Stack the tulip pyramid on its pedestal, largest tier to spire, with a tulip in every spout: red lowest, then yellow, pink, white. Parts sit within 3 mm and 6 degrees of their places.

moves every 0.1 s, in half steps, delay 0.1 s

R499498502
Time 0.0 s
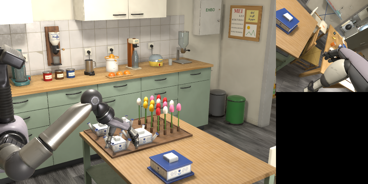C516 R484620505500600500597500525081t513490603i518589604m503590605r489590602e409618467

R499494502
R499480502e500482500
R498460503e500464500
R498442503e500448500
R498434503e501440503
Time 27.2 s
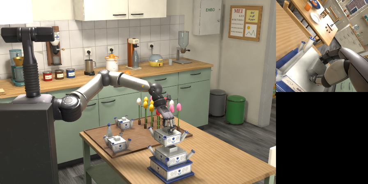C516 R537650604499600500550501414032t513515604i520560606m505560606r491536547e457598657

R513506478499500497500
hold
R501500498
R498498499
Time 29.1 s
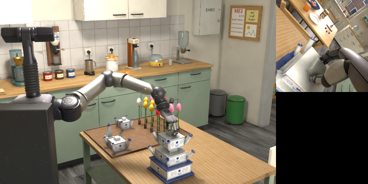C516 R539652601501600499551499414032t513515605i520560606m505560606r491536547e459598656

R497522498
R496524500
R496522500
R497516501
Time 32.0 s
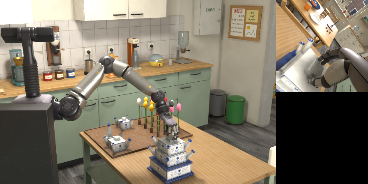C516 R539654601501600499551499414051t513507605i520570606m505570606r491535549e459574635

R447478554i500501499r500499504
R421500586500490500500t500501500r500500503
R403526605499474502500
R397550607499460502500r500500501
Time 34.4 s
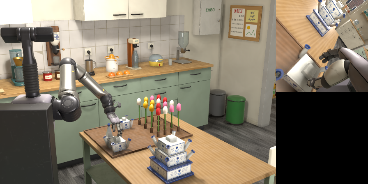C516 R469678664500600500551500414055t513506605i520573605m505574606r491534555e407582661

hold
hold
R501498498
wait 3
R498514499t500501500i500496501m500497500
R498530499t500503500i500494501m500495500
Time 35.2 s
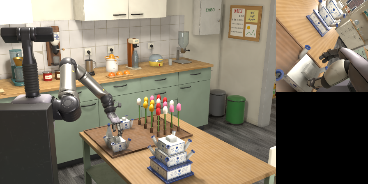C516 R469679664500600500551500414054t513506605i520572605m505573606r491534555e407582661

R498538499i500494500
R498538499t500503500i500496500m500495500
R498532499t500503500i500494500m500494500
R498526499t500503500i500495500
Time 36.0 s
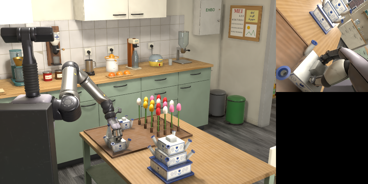C516 R469687664500600500551500414033t513513605i520559606m505560606r491534555e409588664

Rt500505500i500499500m500494500
Rt500505500m500494500
Rt500502499i500497499m500498499
Rt500510498i499493498m500495497r500500499
Rt501518495i499489497m500491495r500500497
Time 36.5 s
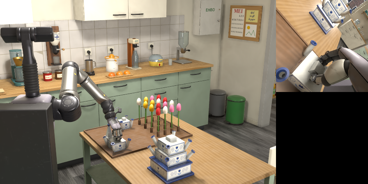C516 R469687663500600500551500414028t513516605i520557606m505556606r491534555e409588664

Rt502524493i498488497m500488495
R497486498
R497466498r500500498
R507450492i498488496r500500498
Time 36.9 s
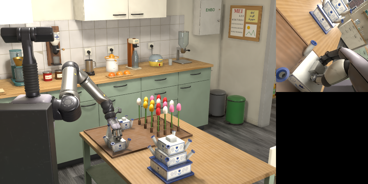C516 R469686664500600500551500414025t513518604i520555606m506555605r491534553e409587664

R524444484r500500498
R553438469
R590432451r500500498
R616424438
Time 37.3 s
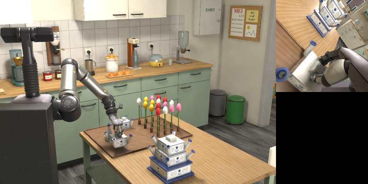C516 R474677661500600500551500414024t513518604i520555605m506555605r492534550e412581661

R628418429e581460469
R628412425r500501498e582460463
R625410423e581462457
R621406421499500497500e577464453
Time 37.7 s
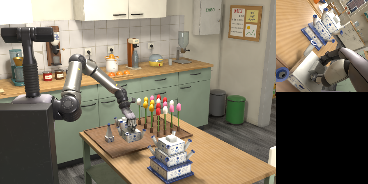C516 R495664650499600500551501414024t513518604i520555605m506555605r491535548e425574655

R619404417e576468447
R612402409r500501499e571470442
R606404400e569472439
R597414388e568474433
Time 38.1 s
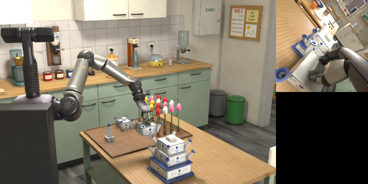C516 R513651639500600500551500414024t513518604i520555605m506555605r491535547e434570648

R591426375e567478430
R582446370e567486430
R572466371e566494432
R560484387
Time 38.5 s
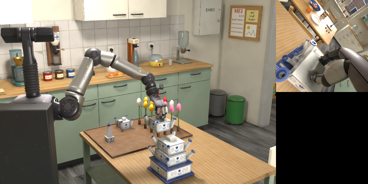C516 R530638617500600500550501414024t513518604i520555605m506555605r491536547e448566634

R545498408
R531504437e536512479
R516504465e522514499
R506502485
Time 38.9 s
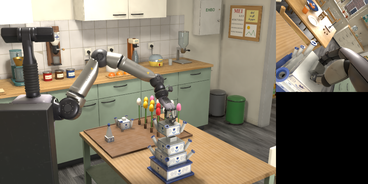C516 R538638602500600500551500414024t513518604i520555605m506555605r491536547e455567629

hold
hold
hold
hold
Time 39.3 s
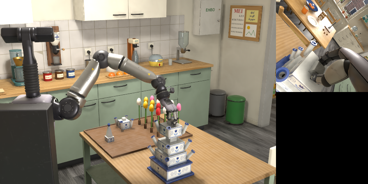C516 R539638601500600500551500414024t513518604i520555605m506555605r491536547e455568630

hold
hold
R496496502
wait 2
R498500499501500498500
R499504497
R499514497
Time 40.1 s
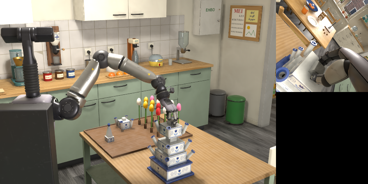C516 R539639601501600500551500414024t513518604i520555605m506555605r491536547e455568630

R498520499
R497524501499500497500
R497526501
R497522501
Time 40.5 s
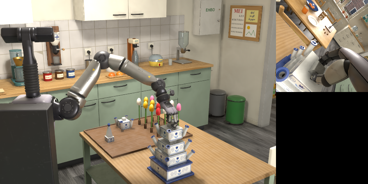C516 R539643601502600500550499414024t513518604i520555605m506555605r491536547e456569631

R497518501
R497510501
hold
hold
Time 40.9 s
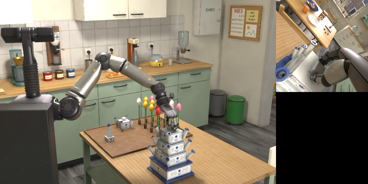C516 R539645601502600500550499414024t513518604i520555605m506555605r491536547e457570632

hold
Rt501512497i500494498m499494498
Rt500499500i500499500m500499500
R497496501t500498500i500501500m500501500
R497492501t500498500i499503500m500503500
R497474501t500497500i499504500m500504500
R497448501t500493500i500510500m500510500r500499502
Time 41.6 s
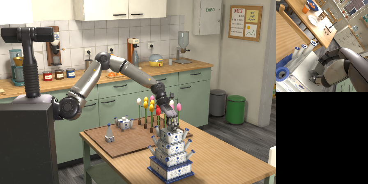C516 R539644601502600500550499414030t513515604i519558606m506558606r491536547e457570631

R496410500t500492500i500512500m500512500r500498505
R492376498t500495500r500498506e465472489
R485348498r500499505e458468489
R477330500r500500504e455472497
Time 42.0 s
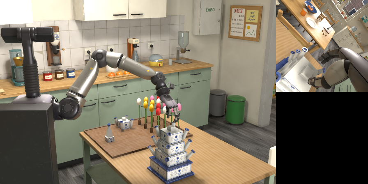C516 R538627601502600500550499414049t513508604i519569606m506570606r492534552e451565629

R468322502500494500500t500501500r500500503e454474496
R462320505499484502500e454476496
R454320510499468502500e448474490
R447322515499454502500e447474487
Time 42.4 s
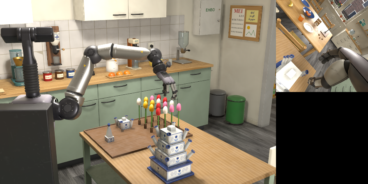C516 R534602601502600500555499416048t513509604i519570606m506570606r492534555e445562629

R440326523500440500500e446476485
R435330531500432500500e452478479
R430340544500426500500e460480477
R426354558497424501500e469484477
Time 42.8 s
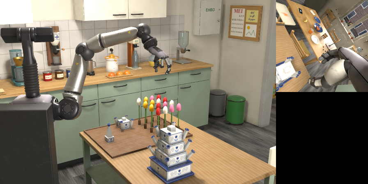C516 R525573605502600501579499438048t513509604i519570606m506570606r492534555e436558627

R425374579497422501500e472488481
R423398598497420501500e473488482
R425432623499422502500e465490493
R427466643500422500500e456494504
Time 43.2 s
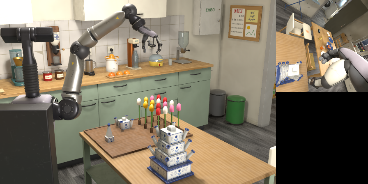C516 R512552621501600500599499483048t513509604i519570606m506570606r492534555e429555623

R434504658502426501500e448500518
R442536665500432500500e443506529
R450564663499440502500e444510536
R457584658499446502500e447514538
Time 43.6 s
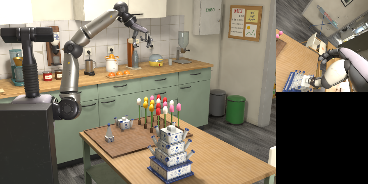C516 R503554643501600500598499519048t513509604i519570606m506570606r492534555e423555625

R464600651501454503500e452516541
R468610644502462501500e458520543
R470618638502470501500e464524546
R472624634502476501500e470530550
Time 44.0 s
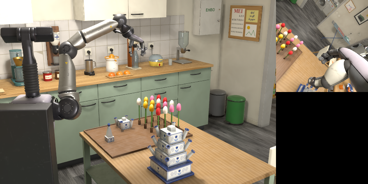C516 R497573671500600500589500545048t513509604i519570606m506570606r492534555e413558634

R473628628502482501500e478530550
R475632625500486500500e484532551
R476636618
R476638616
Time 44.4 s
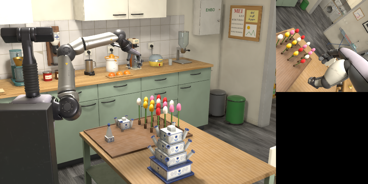C516 R494591689500600500585500553048t513509604i519570606m506570606r492534555e411562640

R473642612502500501500
R472644609502502501500
R471648604502504501500e496572570
R471650599502506501500
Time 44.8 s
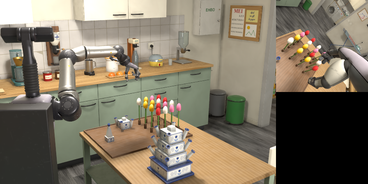C516 R489618710499600500585501552048t513509604i519570606m506570606r492534555e409573653

R469652596
R468652593501504498500
R465654586
R462656580
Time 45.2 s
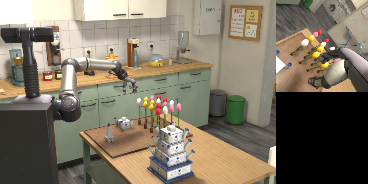C516 R485640724500600500586501550048t513509604i519570606m506570606r492534555e410583662

R460650572e501600545
R460640560e499598537
R463622548e498588527
R466604533e498576520
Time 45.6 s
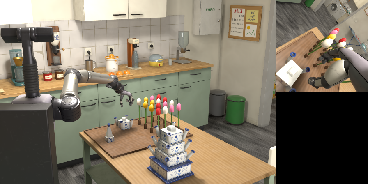C516 R479664736500600500587500550048t513509604i519570606m506570606r492534555e410599670

R474574520
R483550509
hold
R497510498
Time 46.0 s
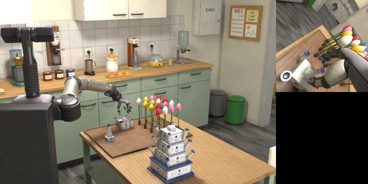C516 R476677740500600500587500550048t513509604i519570606m506570606r492534555e410610672

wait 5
R498496496
hold
R498496496
hold
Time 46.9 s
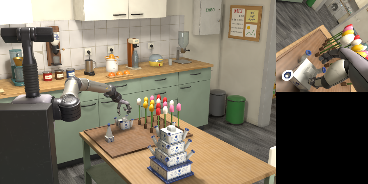C516 R476678739500600500586500550048t513509604i519570606m506570606r492534555e410610672

hold
R498514496t500505500i501496500m499494500
R498530496
R498540496t500505500i500496500
R499540497t500504500i500495500m500494500
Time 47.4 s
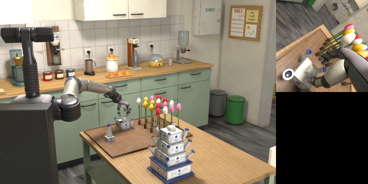C516 R476680739500600500587500550040t513513604i520567606m505565606r492534555e410612673

R499534497t500504500i500495500m500494500
R498526499t500504500i500494500m500494500
Rt500504500i500494500m500494500
R497506498t499504500i500494500m500494500
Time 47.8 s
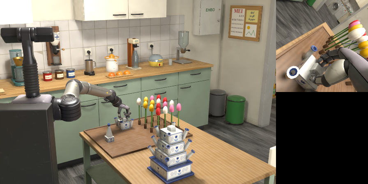C516 R476686739500600500586500550030t513517604i520561606m505559606r492534555e411615673

Rt499504500i500494500m500494500
Rt500504500i500494500m500494500
Rt500505500i500494500m500499499
Rt501500500i500494500
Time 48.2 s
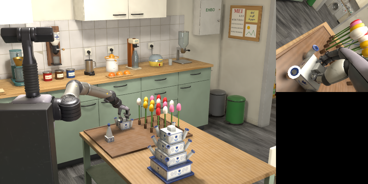C516 R476687739500600500586500550020t512521605i520554606m505553606r492534555e411615673

Rt500504499i500497499m500496498
Rt501511497i499494498m500492498r500500499
Rt502520494i498492496m500489496r500500497
Rt502521493i498490496
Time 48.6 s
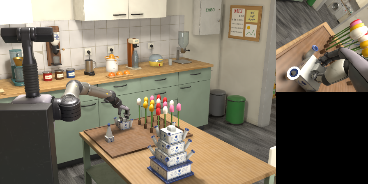C516 R476687739500600500587500550018t513521604i520552606m505552605r492534555e411615673

R499486497m499490496
R499464497r500500498
R500434496r500500498
R505404491500498500500m500489496r500500498
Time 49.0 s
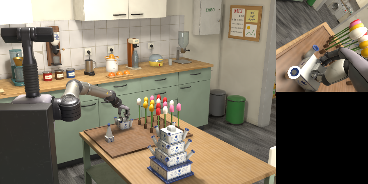C516 R476684739500600500587500550017t513522604i520552605m505552605r492534552e410612673

R519380476500496500500
R536366459500494500500m500489495r500500498e504408477
R557366439500494500500
R575376421500494500500
